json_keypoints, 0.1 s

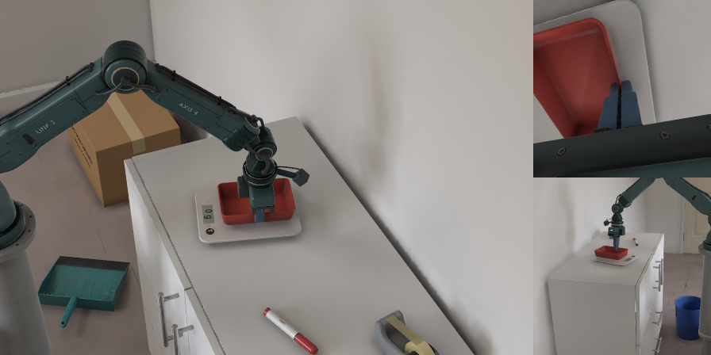R 532 -107 852, 4 13 -99, -26 -95 -14, 2. Camera 20 -1357 2112, 30 70 -65, 92 -39 0
{"arm": {"points": [527.7, -123.4, 971.0, 535.3, -96.9, 853.7, 529.6, -117.7, 850.6]}}

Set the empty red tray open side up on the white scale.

{"arm": {"points": [527.5, -123.5, 965.0, 535.0, -97.7, 847.6, 529.8, -116.8, 844.8]}}
